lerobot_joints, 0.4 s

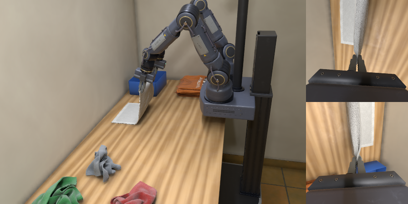R joints -37 39 -14 101 -28 36 -46, 498 -32 223, 30 1 -95, 95 3 30, 5. L joints 0 24 3 110 -41 34 -57, 491 220 223, 31 1 -95, -95 -3 -31, 5. Torso joints 576. Base. Camera -47 1573 809, 30 -86 -41, -95 -30 -5
{"right_j1.pos": -37.5, "right_j2.pos": 39.4, "right_j3.pos": -14.3, "right_j4.pos": 100.8, "right_j5.pos": -27.7, "right_j6.pos": 36.1, "right_j7.pos": -46.2, "right_grip.pos": 4, "left_j1.pos": -0.1, "left_j2.pos": 24.1, "left_j3.pos": 2.9, "left_j4.pos": 110.4, "left_j5.pos": -40.6, "left_j6.pos": 34.1, "left_j7.pos": -56.8, "left_grip.pos": 4, "t1.pos": 575.6, "forward.pos": 0.0, "left.pos": 0.0, "turn_left.pos": 0.0}

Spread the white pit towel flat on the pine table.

{"right_j1.pos": -38.9, "right_j2.pos": 42.2, "right_j3.pos": -15.2, "right_j4.pos": 109.3, "right_j5.pos": -28.5, "right_j6.pos": 29.1, "right_j7.pos": -41.6, "right_grip.pos": 6, "left_j1.pos": -1.1, "left_j2.pos": 26.4, "left_j3.pos": -1.2, "left_j4.pos": 119.0, "left_j5.pos": -45.6, "left_j6.pos": 27.4, "left_j7.pos": -50.7, "left_grip.pos": 4, "t1.pos": 575.6, "forward.pos": 0.2, "left.pos": -0.3, "turn_left.pos": 0.0}
